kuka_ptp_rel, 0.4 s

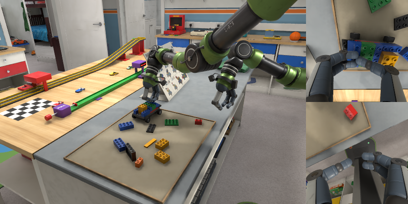R joints -36 -16 132 27 -86 140, 302 1 119, 0 0 -100, -14 -99 0, 21, tips 0 -19 130, 12 18 131, -12 18 131. L joints -22 43 44 -36 -105 -66, 653 56 69, 0 -1 -100, -10 99 -1, 0, tips 0 6 128, 12 -6 129, -12 -6 129. Torso joints 616. Base. Camera -46 802 533, 62 -67 -41, -74 -67 -3

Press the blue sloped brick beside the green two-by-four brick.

R: GRIP(20.9)
L: PTP_REL {A1 0.07, A2 -0.18, A3 1.05, A4 -0.15, A5 -0.67, A6 -0.59}
L: GRIP(15.3)
L: SET_thumb({thumb_x 0.0, thumb_y 13.5, thumb_z 9.7})
L: SET_index({index_x 0.0, index_y -15.1, index_z 10.9})
L: SET_middle({middle_x 0.0, middle_y -15.1, middle_z 11.0})
